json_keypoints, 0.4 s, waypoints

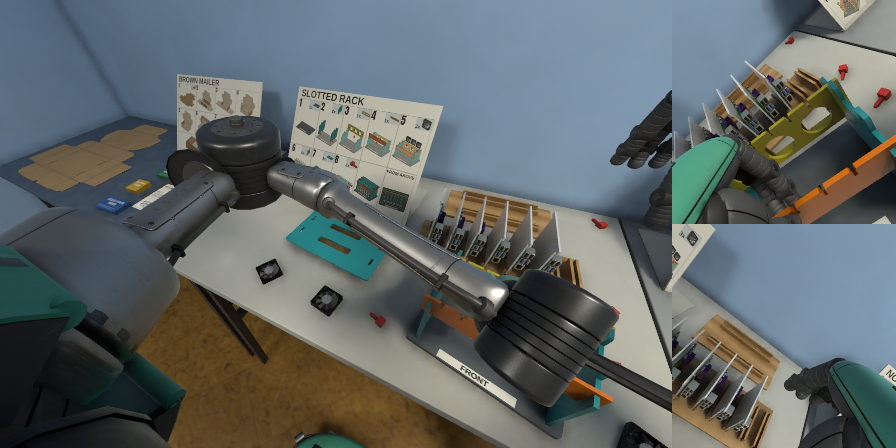R 480 -130 1113, 0 0 -100, 100 0 0, 96, tips 15 -12 123, 21 106 124, 4 106 125, -13 107 122, -28 104 102. L 357 -71 922, 1 -1 -100, -98 20 -1, 0, tips 15 -40 125, 24 -55 126, 6 -55 126, -11 -43 56, -22 -42 51. Base. Head 28 37. Camera 136 41 1289, 62 37 -69, 46 -88 -6
{"right": {"points": [479.8, -130.5, 1233.3, 421.8, -130.3, 1113.3, 537.8, -130.4, 1113.3], "thumb": [14.9, -12.0, 123.1], "index": [21.1, 105.6, 124.2], "middle": [3.9, 106.3, 125.3], "ring": [-12.5, 106.7, 121.6], "little": [-28.1, 104.4, 102.2]}, "left": {"points": [355.3, -69.3, 1042.2, 346.7, -69.1, 922.1, 366.4, -73.1, 922.3], "thumb": [14.7, -39.8, 124.7], "index": [23.6, -55.0, 125.6], "middle": [6.0, -55.0, 125.6], "ring": [-10.6, -42.7, 56.0], "little": [-22.1, -41.7, 50.9]}, "base": [0.0, 0.0, 0.000], "head": [0.486, 0.642]}

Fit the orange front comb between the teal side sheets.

{"right": {"points": [479.8, -130.4, 1233.3, 421.8, -130.1, 1113.3, 537.8, -130.2, 1113.4]}, "left": {"points": [355.0, -69.5, 1037.9, 345.9, -69.1, 917.8, 366.7, -73.4, 918.1], "thumb": [14.7, -38.6, 124.8], "index": [23.7, -55.9, 125.5], "middle": [5.8, -55.6, 125.6], "ring": [-10.3, -42.5, 56.0], "little": [-21.6, -41.7, 50.7]}}
